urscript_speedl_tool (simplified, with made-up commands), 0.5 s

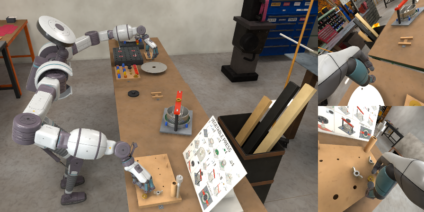R -56 1098 901, 2 100 -3, 79 -3 -61, 18, tips 24 31 134, 25 85 135, 8 54 93. L -47 914 2261, 0 100 1, -89 0 45, 16, tips 21 -40 153, 30 -76 155, 6 -76 155. Base. Camera 1107, 1 54 84, 100 -3 0

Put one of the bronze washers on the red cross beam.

right: speedl(in_tool([0.000, 0.000, 0.000, 0.00, 0.00, 0.00]), a=5)
right: rq_move(235)
right: set_thumb([0.000, 0.006, 0.000])
right: set_index([0.002, -0.014, 0.000])
right: set_middle([0.000, 0.000, 0.000])
left: speedl(in_tool([0.000, 0.000, 0.000, 0.00, 0.00, 0.00]), a=5)
left: rq_move(221)
left: set_thumb([0.000, 0.000, 0.000])
left: set_index([0.000, 0.000, 0.000])
left: set_middle([0.000, 0.000, 0.000])
set_base([0.000, 0.000, 0.000])
